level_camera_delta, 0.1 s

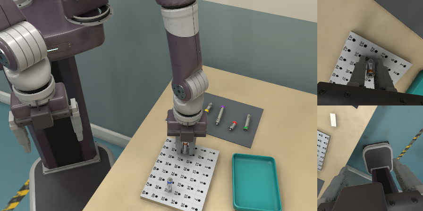R -222 514 436, 0 100 0, -96 0 -29, 94. L 63 689 547, 0 100 0, 100 0 -4, 22. Camera 722, -1 70 72, 100 1 0

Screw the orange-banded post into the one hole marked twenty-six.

R500500500500500500500 L500499500500443500500
